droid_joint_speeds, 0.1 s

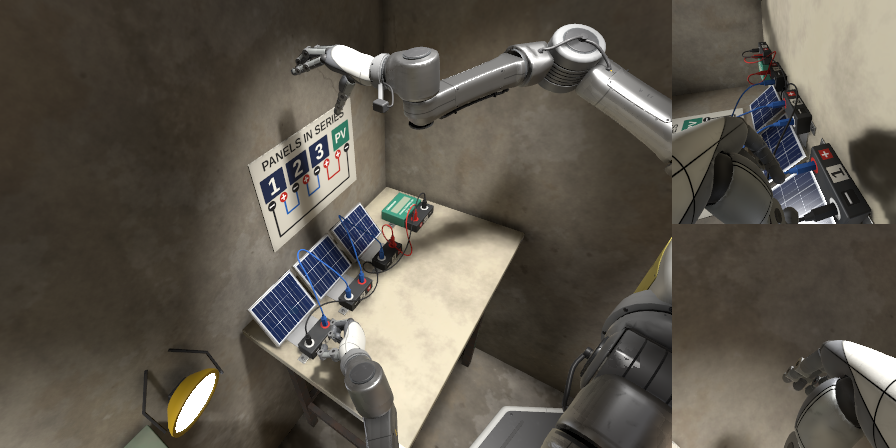R joints 112 29 -87 82 27 -54 89, 786 163 595, 73 17 -66, 61 28 74, 104, tips 9 -10 133, 25 112 135, 7 113 135, -11 113 131. L joints -1 73 -34 118 -20 -18 14, 568 387 103, 80 31 -52, -37 93 -2, 15, tips 16 -29 123, 17 -73 124, 7 -47 75, -11 -44 66. Torso joints 739. Base. Camera 123 628 915, 61 -43 -66, -64 -76 -10

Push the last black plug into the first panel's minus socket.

[0.00, 0.01, 0.00, 0.02, -0.01, -0.01, 0.01, 0.00, 0.000, 0.000, 0.000, 0.000, 0.000, 0.000, 0.000, 0.000, 0.000, 0.000, 0.000, 0.000, 0.31, 0.97, -0.30, 0.62, 0.95, -0.01, 0.29, 0.71, -0.005, 0.033, 0.000, 0.005, -0.033, 0.000, 0.000, 0.008, 0.018, 0.000, 0.000, 0.000, 0.002, 0.000, 0.000, 0.00]
